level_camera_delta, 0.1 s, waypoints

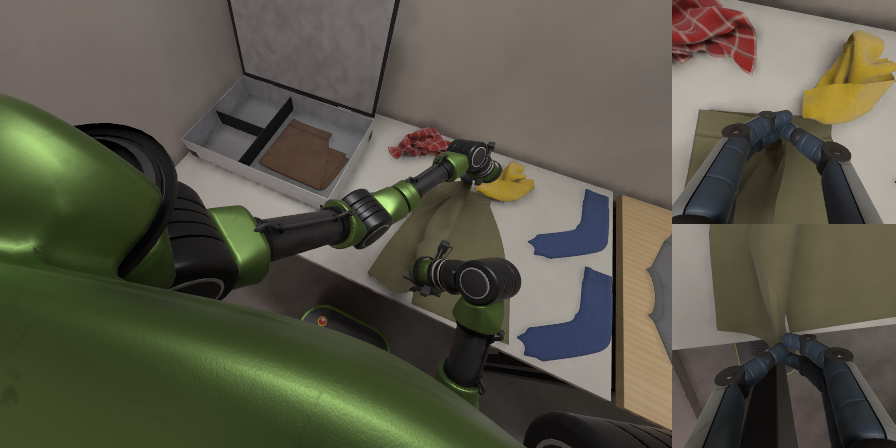R 215 648 140, 12 99 6, 90 -8 -44, 0, tips 0 -5 145, 12 7 147, -12 4 145. L 461 700 506, 28 86 42, 90 -8 -44, 0, tips 0 0 143, 12 0 145, -12 -11 145. Base. Head 26 64. Camera 797, 0 90 43, 100 0 0

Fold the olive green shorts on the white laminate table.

R499500500499500500500t500528482i500476487m500481490 L499500500499500501501t500478485i500518489m500519491 B500496500
